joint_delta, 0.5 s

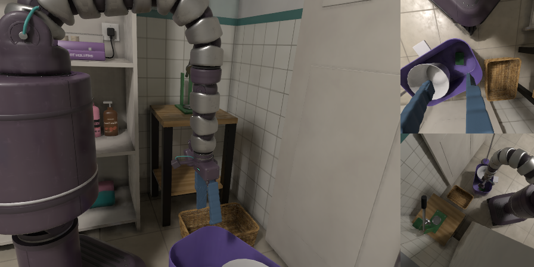R joints 44 27 6 24 32 -1 -47, 331 -344 414, 4 -3 -100, 66 75 1, 92. Torso joints 41. Camera -399 -631 938, 87 37 -31, 41 -91 6

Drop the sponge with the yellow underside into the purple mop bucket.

done
